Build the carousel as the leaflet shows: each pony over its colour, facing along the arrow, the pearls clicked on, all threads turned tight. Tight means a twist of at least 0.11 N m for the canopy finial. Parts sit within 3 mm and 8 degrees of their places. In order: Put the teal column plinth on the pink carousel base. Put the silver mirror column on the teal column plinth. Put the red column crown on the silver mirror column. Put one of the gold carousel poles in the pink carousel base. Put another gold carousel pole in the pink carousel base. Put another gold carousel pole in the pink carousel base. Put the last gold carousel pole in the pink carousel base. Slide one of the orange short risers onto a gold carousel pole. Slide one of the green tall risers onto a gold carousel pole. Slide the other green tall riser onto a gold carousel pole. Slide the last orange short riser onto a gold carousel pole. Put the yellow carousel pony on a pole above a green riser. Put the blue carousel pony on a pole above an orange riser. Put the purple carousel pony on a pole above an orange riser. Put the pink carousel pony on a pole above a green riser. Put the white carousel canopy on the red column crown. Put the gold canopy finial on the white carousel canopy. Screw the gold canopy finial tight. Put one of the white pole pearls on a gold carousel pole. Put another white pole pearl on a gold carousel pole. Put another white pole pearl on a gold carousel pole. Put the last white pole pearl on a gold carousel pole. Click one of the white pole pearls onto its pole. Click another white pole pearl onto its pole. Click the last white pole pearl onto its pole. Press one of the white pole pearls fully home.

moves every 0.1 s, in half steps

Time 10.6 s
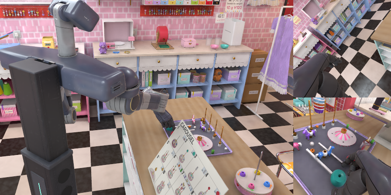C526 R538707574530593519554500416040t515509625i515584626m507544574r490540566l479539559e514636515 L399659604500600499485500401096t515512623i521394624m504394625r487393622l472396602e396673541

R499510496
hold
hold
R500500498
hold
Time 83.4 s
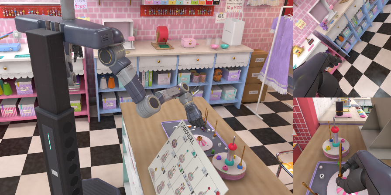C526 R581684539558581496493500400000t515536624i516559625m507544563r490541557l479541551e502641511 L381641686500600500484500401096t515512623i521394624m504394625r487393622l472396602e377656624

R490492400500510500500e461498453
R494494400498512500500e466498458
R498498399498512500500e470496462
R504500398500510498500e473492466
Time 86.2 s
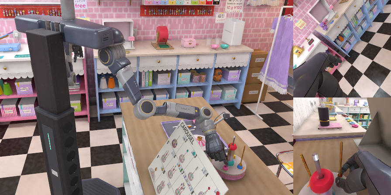C526 R595693480553581476473490404001t516536624i516559625m507545562r490543556l478542551e499641506 L381641686500600500484500401096t515512623i521394624m504394625r487393622l472396602e377656624

R496504501
R498504500
R498504500
R498502500
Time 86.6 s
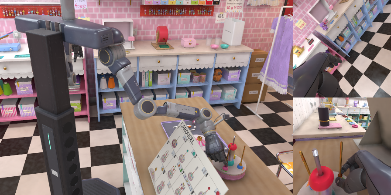C526 R595694480553581476473489404001t516536624i516559625m507545562r490543556l478542551e500641507 L381641686500600500484500401096t515512623i521394624m504394625r487393622l472396602e377656624

R496504499
R498506498
R498508498
R498508500t500510497i502489496
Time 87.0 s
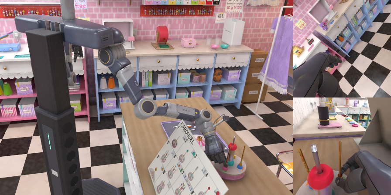C526 R595696480553581476473489404001t516536624i516559625m507545562r490543556l478542551e500641507 L381641686500600500484500401096t515512623i521394624m504394625r487393622l472396602e377656624

R496510501
R496510501
R498506500
hold
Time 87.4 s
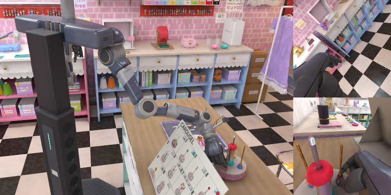C526 R595698480553581476473489404001t515536624i516558625m507545562r490543556l478542551e500641508 L381641686500600500484500401096t515512623i521394624m504394625r487393622l472396602e377656624

hold
Rt501508498i501492498
Rt500503499i500497499
Rt500499500i500501500
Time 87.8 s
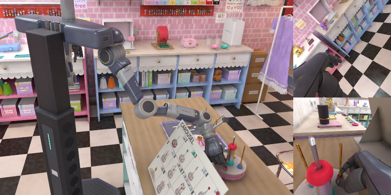C526 R595698480553581476473489404002t515535624i516559625m507545562r490543556l478542551e500641508 L381641686500600500484500401096t515512623i521394624m504394625r487393622l472396602e377656624

Rt500498500i500502500
Rt500496500i500503500
Rt500496500i500504500
Rt500493500i500506500m500499505r500500503l500499503
